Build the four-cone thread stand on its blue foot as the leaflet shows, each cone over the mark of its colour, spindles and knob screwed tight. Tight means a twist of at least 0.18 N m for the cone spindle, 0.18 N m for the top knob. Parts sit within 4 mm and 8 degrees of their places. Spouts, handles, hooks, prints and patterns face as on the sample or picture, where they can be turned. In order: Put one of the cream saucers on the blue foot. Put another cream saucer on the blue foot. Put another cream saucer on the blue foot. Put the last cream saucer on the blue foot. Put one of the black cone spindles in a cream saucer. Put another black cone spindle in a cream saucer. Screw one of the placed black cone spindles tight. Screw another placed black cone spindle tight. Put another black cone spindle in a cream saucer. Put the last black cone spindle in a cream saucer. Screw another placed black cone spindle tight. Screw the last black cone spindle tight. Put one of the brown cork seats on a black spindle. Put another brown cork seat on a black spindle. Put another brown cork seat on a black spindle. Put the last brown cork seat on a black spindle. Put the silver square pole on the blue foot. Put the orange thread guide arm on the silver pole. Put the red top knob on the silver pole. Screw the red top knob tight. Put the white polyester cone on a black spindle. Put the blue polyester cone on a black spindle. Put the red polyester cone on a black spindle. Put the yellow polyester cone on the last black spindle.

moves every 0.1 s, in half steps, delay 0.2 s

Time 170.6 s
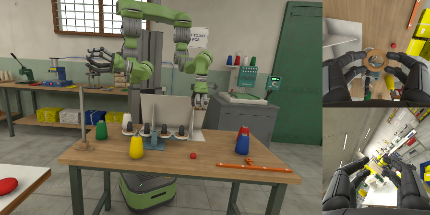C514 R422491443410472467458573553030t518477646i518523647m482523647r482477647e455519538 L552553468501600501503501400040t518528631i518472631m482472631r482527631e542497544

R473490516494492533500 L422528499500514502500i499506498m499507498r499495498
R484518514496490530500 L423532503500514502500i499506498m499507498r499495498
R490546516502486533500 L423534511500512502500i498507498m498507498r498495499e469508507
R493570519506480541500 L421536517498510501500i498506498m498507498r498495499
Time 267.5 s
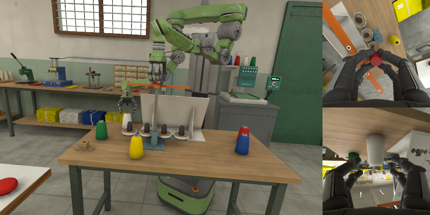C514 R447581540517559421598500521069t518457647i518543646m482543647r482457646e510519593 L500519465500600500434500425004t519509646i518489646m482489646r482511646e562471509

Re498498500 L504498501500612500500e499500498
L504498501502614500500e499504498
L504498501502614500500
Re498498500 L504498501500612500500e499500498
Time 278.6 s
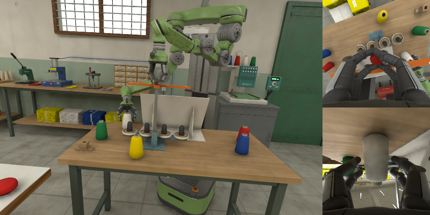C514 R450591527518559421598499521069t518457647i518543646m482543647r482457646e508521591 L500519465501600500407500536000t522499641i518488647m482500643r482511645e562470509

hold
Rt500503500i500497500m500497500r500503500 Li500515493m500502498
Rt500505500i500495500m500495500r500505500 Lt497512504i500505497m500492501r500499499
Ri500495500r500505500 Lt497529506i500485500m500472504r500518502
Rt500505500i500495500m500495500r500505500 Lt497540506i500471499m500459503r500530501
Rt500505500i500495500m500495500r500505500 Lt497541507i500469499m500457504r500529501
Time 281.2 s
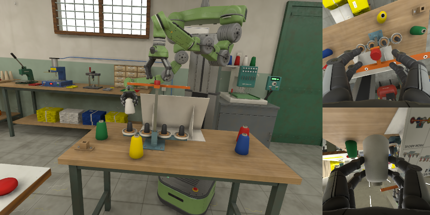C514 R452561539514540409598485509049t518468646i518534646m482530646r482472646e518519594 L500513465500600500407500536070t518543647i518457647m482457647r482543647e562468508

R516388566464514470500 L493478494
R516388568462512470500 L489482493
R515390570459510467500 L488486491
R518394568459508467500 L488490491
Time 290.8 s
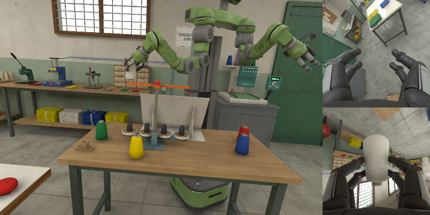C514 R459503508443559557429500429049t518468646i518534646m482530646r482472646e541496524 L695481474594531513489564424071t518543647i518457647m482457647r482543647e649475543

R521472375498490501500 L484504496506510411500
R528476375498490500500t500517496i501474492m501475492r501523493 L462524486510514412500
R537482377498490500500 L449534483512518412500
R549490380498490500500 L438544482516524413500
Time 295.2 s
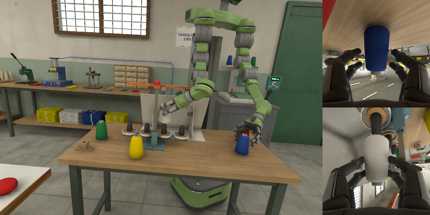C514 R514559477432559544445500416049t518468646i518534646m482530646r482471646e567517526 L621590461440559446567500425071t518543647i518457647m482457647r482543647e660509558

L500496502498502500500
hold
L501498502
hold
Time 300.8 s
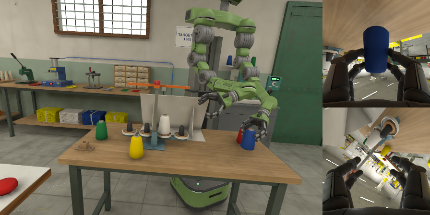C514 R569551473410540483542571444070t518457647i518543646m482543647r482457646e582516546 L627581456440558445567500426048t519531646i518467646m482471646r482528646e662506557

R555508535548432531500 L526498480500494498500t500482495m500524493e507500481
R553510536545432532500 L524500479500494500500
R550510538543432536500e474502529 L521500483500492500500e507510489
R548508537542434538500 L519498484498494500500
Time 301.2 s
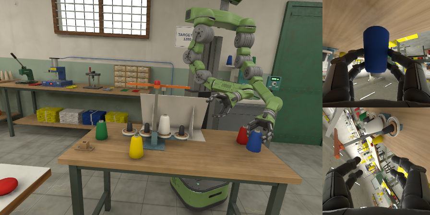C514 R581553478418533453540591493070t518457647i518543646m482543647r482457646e575516558 L632581451442559444570500428048t519531646i518467646m482471646r482528646e664505553

R545510540539434541500 L515500489500494500500
R543512540536434544500 L513496489500494500500
R544514538533434548500 L510498492
R544518538531434549500 L510498494498496500500
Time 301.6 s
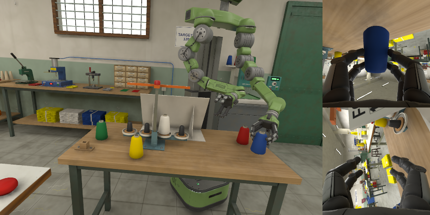C514 R592554485438528427505595532070t518457647i518543646m482543647r482457646e564514564 L636581448444559441573500431048t519531646i518467646m482471646r482528646e665505551

R544522536526434552500 L507498496
R544526536522434553500
R546532537519434554500 L502498500
R547538535515434555500
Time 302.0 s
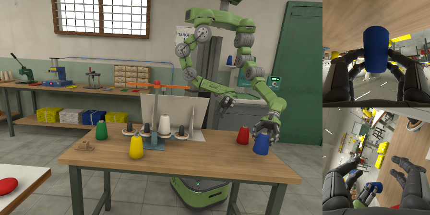C514 R600558491463526411461582541070t518457647i518543646m482543647r482457646e556513566 L637581447446558440574500433048t519531646i518467646m482471646r482528646e665505550

R545544532510432556500
R545548532508432558500
R547554533504432557500 Lr500476492
R548556531500434556500
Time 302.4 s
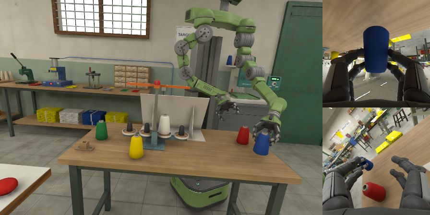C514 R612567499501527404414549513070t518457647i518543646m482543647r482457646e546511562 L637582447446558440574499433048t519531646i518467646m482471646r482528646e665505550

R545558528495438550500
R539552524494446542500
R532546519495456534500
R525536515496466526500
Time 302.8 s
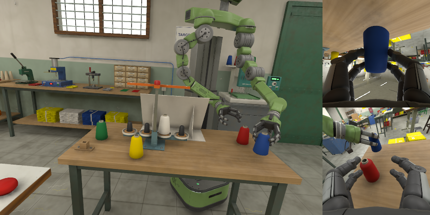C514 R621577504528530409405519476070t518457647i518543646m482543647r482457646e543511561 L637582447446558440574499433048t519531646i518467646m482471646r482528646e665505550

R516526510497476518500
R510518509499484512500
hold
hold
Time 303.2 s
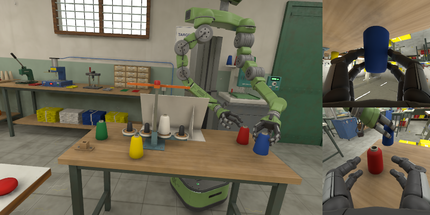C514 R627585506543534416411501455070t518457647i518543646m482543647r482457646e543512563 L637582447446558440574499433048t519531646i518467646m482471646r482528646e665505550

hold
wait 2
R506502493
R510506484
R515510475
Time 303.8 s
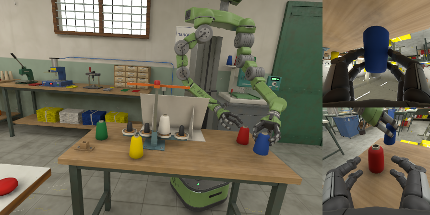C514 R627585506543534417411500454070t518457647i518543646m482543647r482457646e543512564 L637582447446558440574499433048t519531646i518467646m482471646r482528646e665505550

R519512468
R521512464
R521514464
R519512466
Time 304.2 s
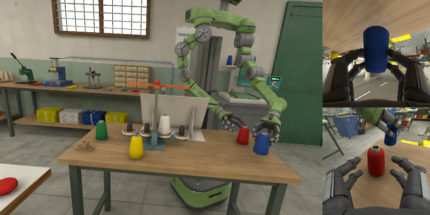C514 R630587500543534417411500454070t518457647i518543646m482543647r482457646e549515568 L637582447446558440574499433048t519531646i518467646m482471646r482528646e665505550

R516512471 Lt499481494i501525493m501524493r501477493
R512508478
R507506487
R505500495
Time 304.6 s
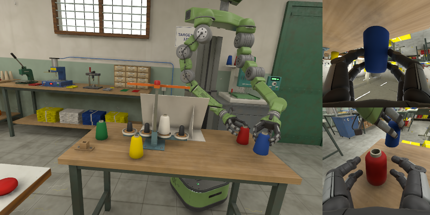C514 R634590493543534417411500454070t518457647i518543646m482543647r482457646e554518568 L637582447446558440574499433048t518531646i518467646m482471646r482528646e665505550

hold
hold
hold
Rt500505500i500495500m500495500r500505500
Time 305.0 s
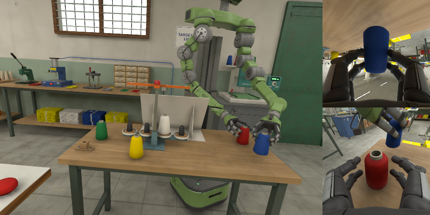C514 R635591492543534417411500454070t518457647i518543646m482543647r482457646e555518568 L637582447446558440574499433048t518531646i518467646m482470646r482528646e665505550

hold
Rt500505500i500495500m500495500r500505500
Rt500505500i500495500m500495500r500505500
Rt500505500i500495500m500495500r500505500
Rt500505500i500495500m500495500r500505500
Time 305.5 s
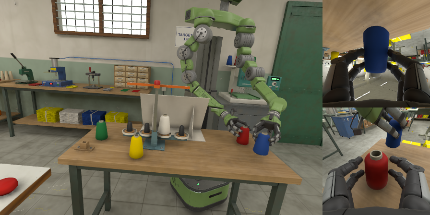C514 R635591492543534417411500454059t518462647i518538646m482538647r482462646e555518568 L637582447446558440574499433048t518531646i518467646m482470646r482528646e665505550

Rt500505500i500495500m500501500r500505500
Rt500505500i500495500m500501500r500499500
Rt500505500i500495500r500499500
Rt500502500i500501500r500499500
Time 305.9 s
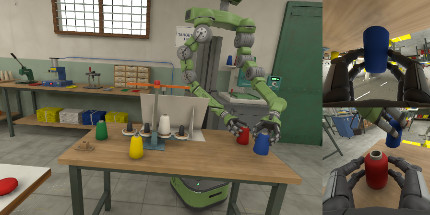C514 R635591492543534417411500454049t518468647i518533646m482537647r482465647e555518568 L637582447446558440574499433048t518531646i518467646m482470646r482528646e665505550

Rt500506498i500491498m500490498r500511498
Rt500513496i500481495m500480496r500521496
Rt500518494i500473492m500473493r500527493
Rt500517495
R500500502 L503494503
L512488503500498500500
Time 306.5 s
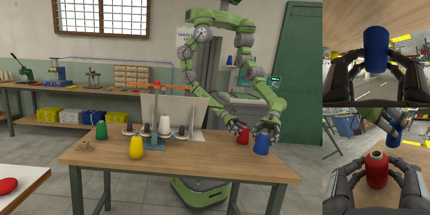C514 R635590492543534417411500454043t519471646i518531646m482535646r482467646e555518568 L637582447446558440574499433048t518531646i518467646m482470646r482528646e665505550

R500494502 L524476504500496500500
R499484504 L538462505500494500500
R502466499 L552444505500490500500
R506448491498502500500 L569430505500484500500
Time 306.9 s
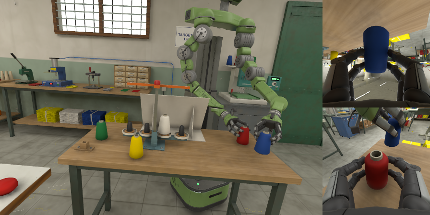C514 R635590492543534417411500454043t519471646i518531646m482535646r482467646e555517569 L641579447447559439575500434048t518531646i518467646m482470646r482528646e667505553

R515430475498504500500 L581420506500482500500
R523416456500508500500 L589414508500482500500
R532408438500512500500 L591410507500482500500
R537404427498512500500 L594408505500482500500
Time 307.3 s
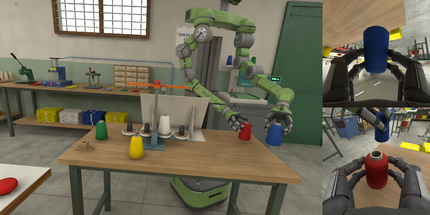C514 R636581489542534416411500455043t519471646i518531646m482535646r482467646e554514570 L653566447453559434581500441048t518531646i518467646m482470646r482528646e669503560

R539404421498512500500 L594408503500484500500
R539406419500510500500 L592410505500484500500
R540406415500508500500 L589412506500484500500
R539410413500508500500 L585414505500486500500
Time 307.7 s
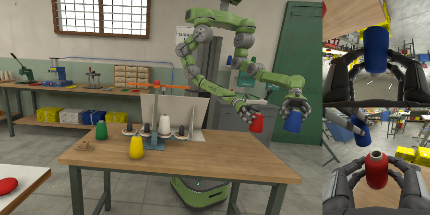C514 R644560472535534412407500463043t519471646i518531646m482535646r482467646e565507566 L675546448462559429588500453048t518531646i518467646m482470646r482528646e674496566

R537412410500508500500 L577424505500488500500
R537414410500510500500 L563438504500490500500
R536416406500512500500 L547454504500492500500
R534420406500518500500 L528468503
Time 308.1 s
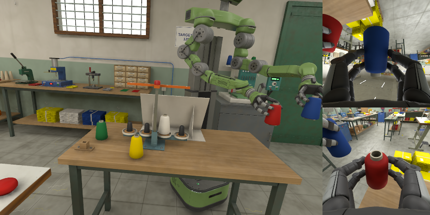C514 R652542454530534411405500468043t519471646i518531646m482535646r482467646e577501556 L692530449469559425593500462048t518531646i518467646m482470646r482528646e679491566

R532422405500520500500 L514482503500498500500
R532422407500518500500 L505490503498498500500
R527432418500512500500 L500496502
R521444433500510500500
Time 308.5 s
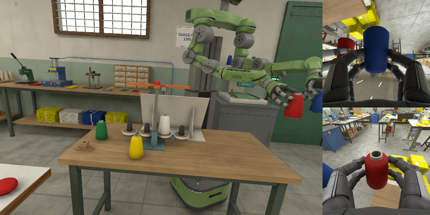C514 R660525433519534408402500480043t519471646i518531646m482535646r482467646e593495541 L698524450472559424594500465048t518531646i518467646m482470646r482528646e680489566

R516458453
R510470469500504500500
R503484486
R499492496
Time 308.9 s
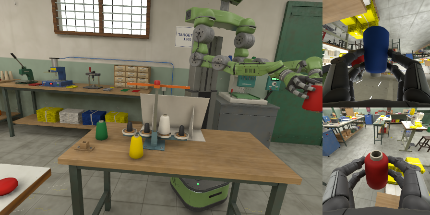C514 R664515420513534407401500486043t519471646i518531646m482535646r482467646e601489532 L698524449472559424594500465048t518531646i518467646m482470646r482528646e680489566

hold
hold
hold
hold
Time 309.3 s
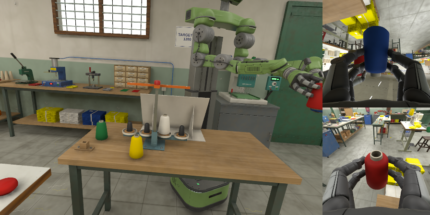C514 R664514419512534407401500487043t519471646i518531646m482535646r482467646e601489532 L698524449472558424594500465048t518531646i518467646m482470646r482528646e680489566

hold
R497498503 L496498501
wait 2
R498498501
hold
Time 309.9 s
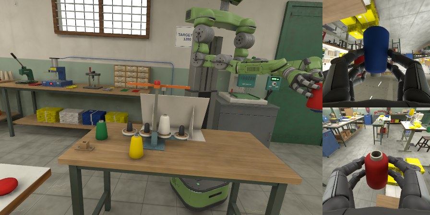C514 R664514419512534407401500487043t519471646i518531646m482535646r482467646e601489532 L698524449472558424594500465048t518531646i518467646m482470646r482528646e680489566

hold
B500497496
B501492490
B502486483
B503480476
B503474468
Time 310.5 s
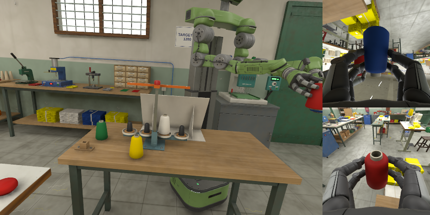C514 R662514418511534407401500488043t519471646i518531646m482535646r482467646e599489531 L696524448471558424593500464048t518531646i518467646m482470646r482528646e678489565

B503468461
B503463454
B504458448
B504453443
